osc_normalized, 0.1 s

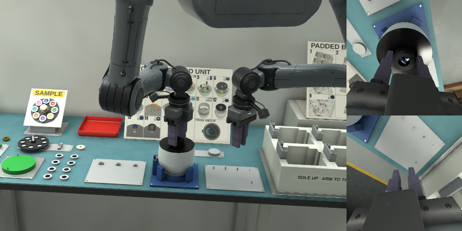R 145 -107 157, 0 0 -100, 48 -88 0, 19. L 239 71 140, 0 -1 -100, -64 77 0, 45. Base. Camera -968 487 780, 87 -29 -40, -30 -95 4

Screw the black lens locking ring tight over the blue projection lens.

[0.000, 0.000, 0.000, 0.000, 0.000, 0.000, 0.60, 0.000, 0.000, 0.000, 0.003, -0.006, -0.339, 0.10, 0.000, 0.000, 0.000]
